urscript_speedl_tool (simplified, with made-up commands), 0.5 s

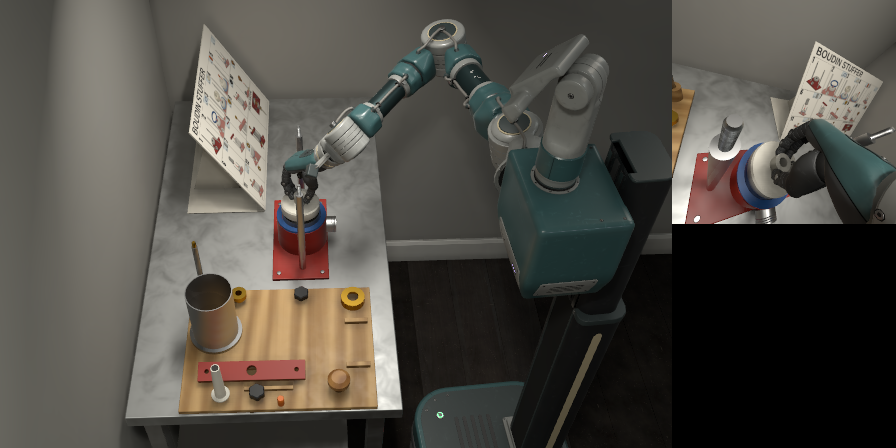R -82 1274 1221, -4 100 -9, -84 2 54, 18, tips 16 31 124, 23 63 125, 6 65 126, -11 42 56, -22 42 51. Base. Camera 1428, 0 75 67, 100 0 0

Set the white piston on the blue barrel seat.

speedl(in_tool([-0.003, -0.001, 0.012, -0.06, -0.10, -0.04]), a=5)
rq_move(246)
set_thumb([-0.001, -0.003, 0.000])
set_index([0.000, 0.000, 0.000])
set_middle([0.000, 0.000, 0.000])
set_ring([0.000, 0.000, 0.000])
set_little([0.000, 0.000, 0.000])
set_base([0.000, 0.000, 0.000])
